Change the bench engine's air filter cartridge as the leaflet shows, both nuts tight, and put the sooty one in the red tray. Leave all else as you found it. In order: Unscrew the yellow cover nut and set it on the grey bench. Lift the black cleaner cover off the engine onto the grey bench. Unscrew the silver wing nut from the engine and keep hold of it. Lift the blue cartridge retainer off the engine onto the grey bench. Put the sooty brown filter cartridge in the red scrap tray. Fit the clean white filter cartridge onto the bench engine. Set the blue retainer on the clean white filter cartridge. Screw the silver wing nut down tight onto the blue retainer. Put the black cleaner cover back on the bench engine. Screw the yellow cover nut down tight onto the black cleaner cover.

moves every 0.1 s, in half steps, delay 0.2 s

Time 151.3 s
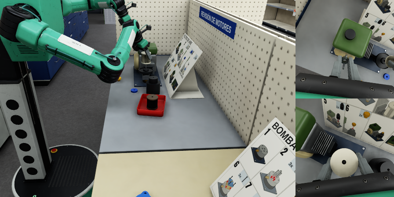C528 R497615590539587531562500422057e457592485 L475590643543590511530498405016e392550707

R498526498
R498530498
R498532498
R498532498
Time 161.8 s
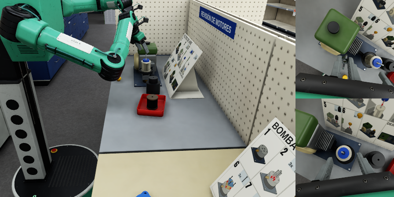C528 R492601579540587528557500418061e459587476 L484590621529595507546493412016e420551692

R480500389498516504500 L537504398491476518500e587500410
R480502389498516504500 L537512402489474517500
R480502391498516504500 L528534419491472520500
R480500393498516502500 L517554439493472520500
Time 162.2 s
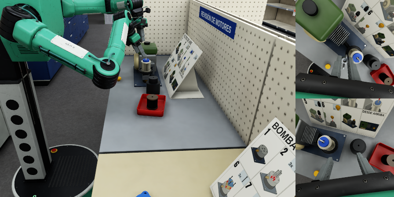C528 R489600560541588523548501412061e456588462 L491591602516599505561494421016e435551678

R481500397498516502500 L508558466493478516500
R483500407498514502500 L501544486495486510500
R486498429498512502500 L496524498
R489500451498508502500
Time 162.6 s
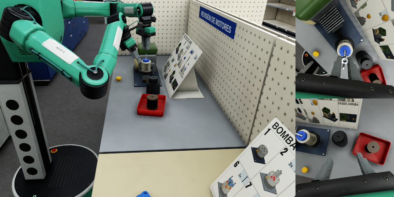C528 R485601537542589518538501407061e448589444 L496601589502600501575499434016e444556666

R493500476 L498498502
R496500492498502500500
hold
hold
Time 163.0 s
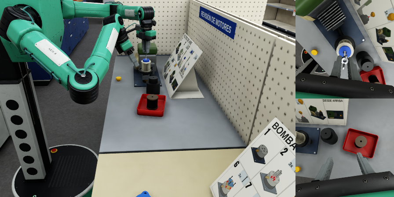C528 R483601525542590514532500405061e442588434 L496604588500600500577500436016e444558665

hold
hold
R498498502 L498498502
hold
R498498502
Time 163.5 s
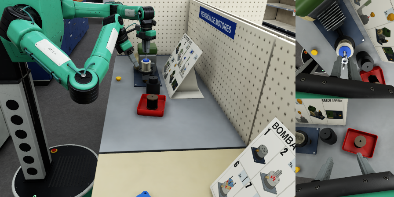C528 R483601526542590514531500405061e443588435 L496604589500600500577500436016e444558665

hold
hold
L498506500
L498514502
L498518502
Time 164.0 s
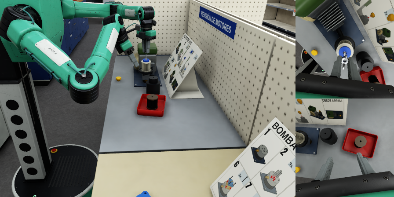C528 R483601526542590514531500405061e443588435 L496605589500600500577500436016e444559665

L498518500
L498520500
L496524500
L496526500
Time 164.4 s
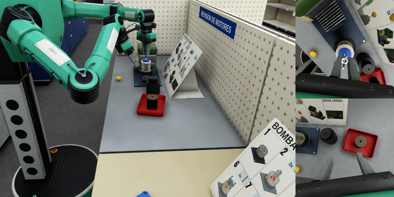C528 R483601526542590514531500405061e443588435 L496609589500600500577500436016e443561665

L498524500
hold
L498502500
hold
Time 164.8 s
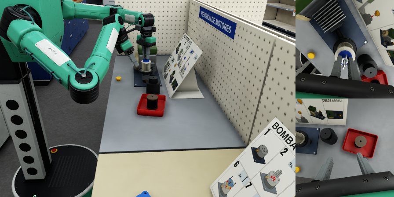C528 R483601526542590514531500405061e443588435 L496613589500600500577500436016e443563665

hold
L498502500500546500500
L498502500498592500500
L498502500498612502500
L498502500500606502536
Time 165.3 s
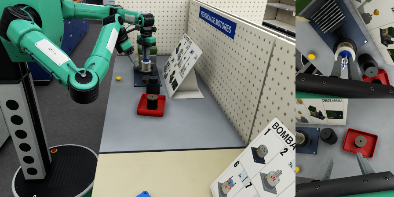C528 R483601526542590514531500405061e443588435 L496613589500600500561500421016e443562665

L498502500500570500500
hold
hold
hold
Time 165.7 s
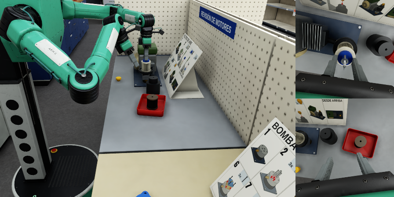C528 R483601526542590514531500405061e443588435 L496614589499600500507500400048e443561665

hold
hold
L495492510
L489486519
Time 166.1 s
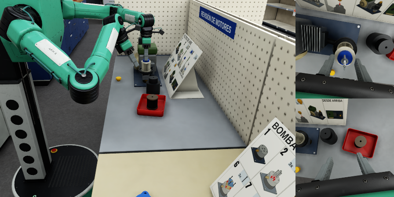C528 R483601526542590514531500405061e443588435 L496614589500600500505500400052e443561665

L479488519
L471494515
L471498520
L478500533
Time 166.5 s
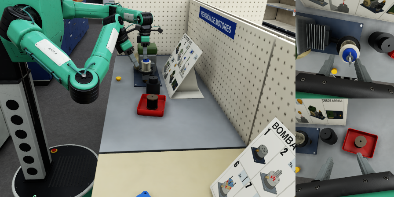C528 R483601526542590514531500405061e443588435 L493612592500600500505500400052e441561669

L492500540
R498498502 L506500540
L523498529
L535498516
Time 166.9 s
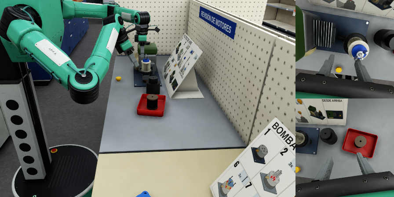C528 R483601526542590514531500405061e443588435 L491612599500600500505500400052e436561675

L540498502
L538500496
L531500482e519494473
L518498467
